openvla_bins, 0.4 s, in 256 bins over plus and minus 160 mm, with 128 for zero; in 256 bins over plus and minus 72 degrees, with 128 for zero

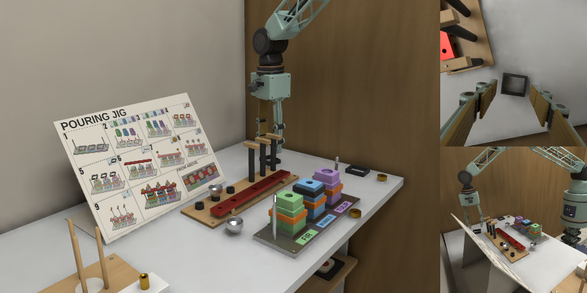R 171 -10 1204, 4 95 31, -43 -26 86, 70. Camera 456, -3 -95 -32

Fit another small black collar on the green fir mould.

128 136 131 128 128 128 102
